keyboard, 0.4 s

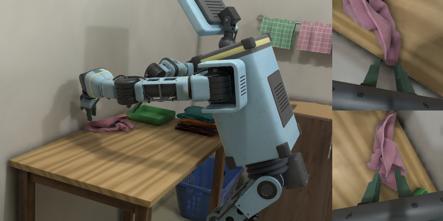R -120 551 2050, -49 87 5, -63 -40 66, 29. L -295 582 1973, 1 90 43, -28 42 -86, 30. Base. Camera 1461, 2 26 97, 100 -8 0

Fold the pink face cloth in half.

R> a2 f3 L> f3 w2
